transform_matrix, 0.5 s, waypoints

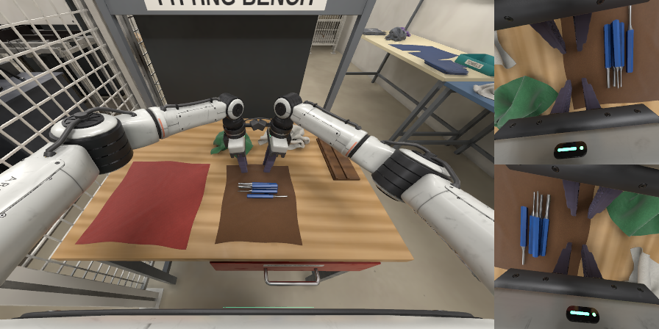R 572 -78 877, 0 14 -99, 100 1 0, 25. L 572 11 876, 0 -14 -99, -100 0 0, 26. Base. Head 0 49. Camera 148 0 1369, 66 0 -75, 0 -100 0
right matrix: -0.007 1.000 0.001 0.572 0.990 0.007 0.140 -0.078 0.140 0.002 -0.990 0.877; gripper: 0.025
left matrix: 0.001 -1.000 0.002 0.572 -0.990 -0.001 -0.140 0.011 0.140 -0.001 -0.990 0.876; gripper: 0.026
base: 0.000 0.000 0.000
head: -0.001 0.850

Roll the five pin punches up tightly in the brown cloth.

right matrix: -0.007 1.000 0.001 0.572 0.990 0.007 0.139 -0.078 0.139 0.002 -0.990 0.874
left matrix: 0.003 -1.000 0.001 0.572 -0.990 -0.003 -0.138 0.011 0.138 -0.001 -0.990 0.874
head: -0.001 0.849
